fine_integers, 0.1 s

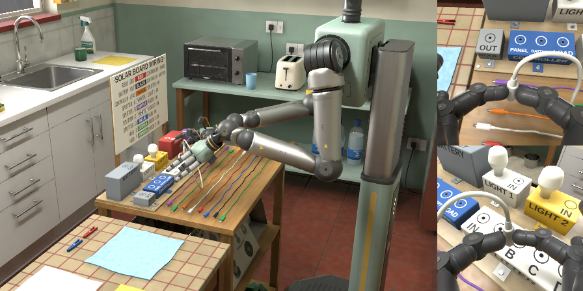R 646 155 113, 69 58 -44, 68 -73 10, 5, tips 0 -13 128, 23 78 145, 0 10 132, -23 77 145. L 524 376 144, 70 20 -69, 16 -98 -13, 5, tips 0 14 129, 23 -77 145, 0 -9 131, -23 -79 145. Base. Camera -406 1880 947, 43 -82 -37, -89 -46 1
64575,15462,11345,-22328,-9644,-14584,529,0,-1327,12825,2303,7846,14473,0,972,13198,-2303,7746,14499,52440,37598,14446,-27267,-1460,-11490,539,0,1422,12924,2303,-7706,14531,0,-887,13142,-2303,-7865,14520,0,0,0

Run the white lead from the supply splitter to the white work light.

66225,17190,11167,-21656,-8586,-14513,0,0,-131,12027,2303,7854,14466,0,-1030,11700,-2303,7783,14550,53951,37830,15016,-27628,-3041,-11899,0,0,733,12507,2303,-7747,14573,0,115,12541,-2303,-7890,14450,-2,-1,0
